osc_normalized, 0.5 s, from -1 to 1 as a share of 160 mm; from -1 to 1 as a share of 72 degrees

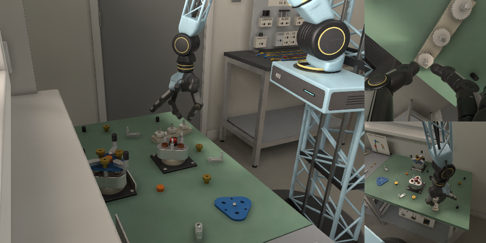R 509 -142 77, 0 0 -100, 83 -56 0, 19, tips 0 -23 176, 30 125 157, 0 20 178, -30 124 157. Base. Camera 792 1020 562, -21 -89 -40, -98 22 2

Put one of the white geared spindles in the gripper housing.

[-0.002, -0.001, -0.108, 0.000, 0.001, -0.004, 0.75, 0.000, 0.000, 0.000, 0.000, 0.000, 0.000, 0.000, 0.000, 0.000, 0.000, 0.000, 0.000, 0.000, 0.000, 0.000]
